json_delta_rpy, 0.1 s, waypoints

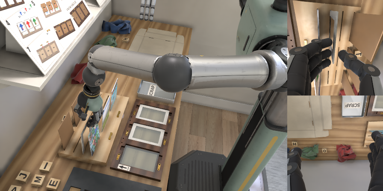R 530 -280 408, 0 0 -100, 0 100 0, 126, tips 0 -75 145, 23 74 147, 0 74 147, -23 74 147. L 679 251 172, 17 -1 -99, 98 -5 17, 12, tips 0 15 144, 23 -14 147, 0 -14 146, -23 -15 146. Base. Camera 414 912 963, 6 -73 -68, -99 -15 8

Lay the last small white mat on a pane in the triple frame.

{"right": {"position": {"x": 0.2, "y": -0.4, "z": -0.4}}, "left": {"position": {"x": 0.0, "y": 0.0, "z": -12.0}, "rotation": {"roll": -0.1, "pitch": -0.2, "yaw": 0.2}, "thumb": {"thumb_x": 0.0, "thumb_y": 0.4, "thumb_z": 0.1}, "index": {"index_x": 0.0, "index_y": -0.4, "index_z": 0.1}, "middle": {"middle_x": 0.0, "middle_y": 0.2, "middle_z": 0.2}, "ring": {"ring_x": 0.0, "ring_y": -0.3, "ring_z": 0.1}}, "base": {"forward": -0.1, "left": -0.1, "turn_left": 0.0}}
